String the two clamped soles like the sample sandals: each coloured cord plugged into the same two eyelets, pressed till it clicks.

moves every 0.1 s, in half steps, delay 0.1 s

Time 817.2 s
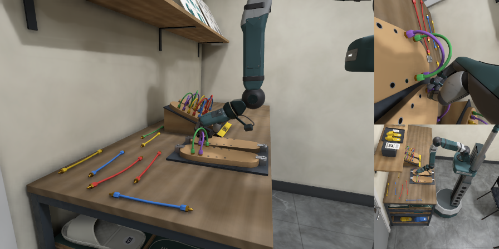C515 R515568451476586546403480487001t514534624i525547624m509552625e557439434

R504520494499498498500
R507520495
R511520500499500496500
R510520503499502496500
R505520502
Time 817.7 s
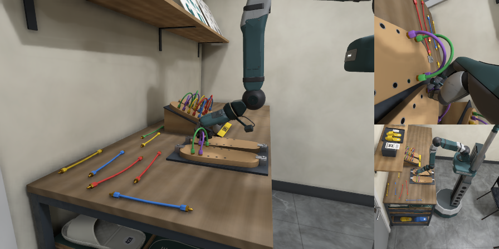C515 R515569451476585546403480486000t514536624i525548625m509554626e556440434

R503514501
R501504502
R501500502
hold
Rm496483492
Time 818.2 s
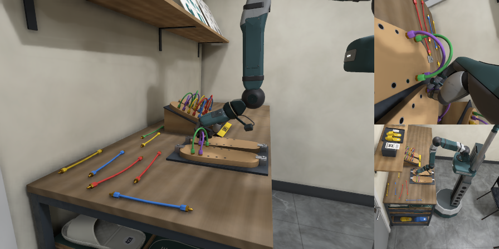C515 R515568451477586546403481487000t514536624i525548625m509554626e557439434

hold
hold
R501500502t503523490i495491496m499486492
Rt502512496i498499499m500496496
Rt501498500i500511501m501509499
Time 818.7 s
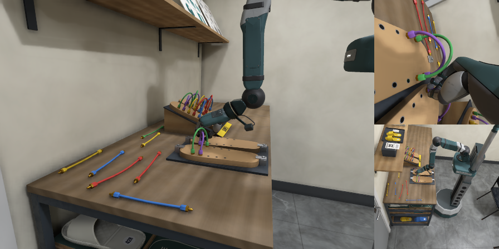C515 R515569451477586546403481487000t514537624i524549625m505553626e557438434

R499500503t501491500i500513500m501513499
Rt501489501i499513500m501512499
Rt500492501i499515500m501509500
R500500500500500500500i499507500m500503500
Ri500502500m500499500
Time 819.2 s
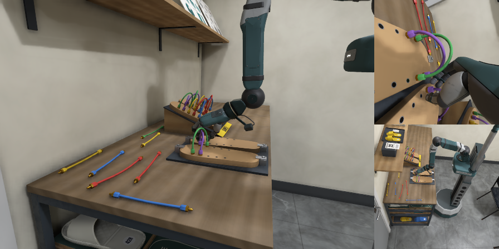C515 R515569451477586546403481487025t515527625i524568625m507568625e557438434

R501492497t500501500i500498500
R504472494
R504458500497502499500
R500456523494508496500
R495466551489516493500
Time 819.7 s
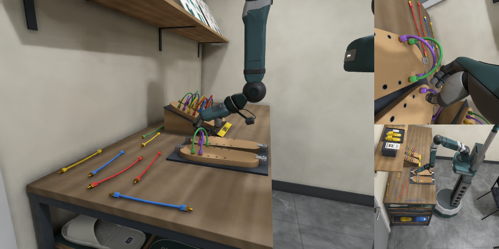C515 R516562451478587545402482488023t515528625i524566625m506566625e558433433

R489482574486522492500
R487496586486524490500
R488508588486524490500
R489520581486522492500
R491534567488520496500
